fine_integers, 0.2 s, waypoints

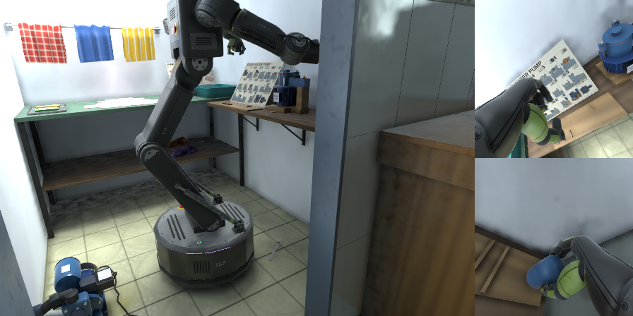R 686 -381 870, 0 0 -100, 100 -3 0, 51, tips 15 11 124, 24 76 126, 6 77 125, -9 40 59, -21 40 53. L 347 338 1064, 0 0 -100, -99 -15 0, 20, tips 17 -23 106, 17 -71 107, 6 -44 74, -9 -40 66, -22 -39 60. Base. Camera -316 -1296 1027, 35 88 -32, 93 -38 -3
68618,-38054,87026,22561,21842,65,5055,1493,1093,12446,2363,7631,12557,594,7665,12529,-945,3987,5878,-2116,3971,5346,34673,33845,106394,-23813,20454,41,1995,1669,-2264,10626,1695,-7133,10731,646,-4385,7410,-949,-4001,6616,-2170,-3919,5959,0,0,0

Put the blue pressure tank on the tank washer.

68616,-37996,89093,22567,21854,-45,3598,1607,3003,12237,2253,6622,12416,595,6761,12316,-951,4083,5720,-2077,4005,5252,34630,33847,106421,-23810,20450,30,1986,1668,-2281,10621,1692,-7145,10822,647,-4355,7362,-948,-4003,6624,-2159,-3919,5967,11,28,6
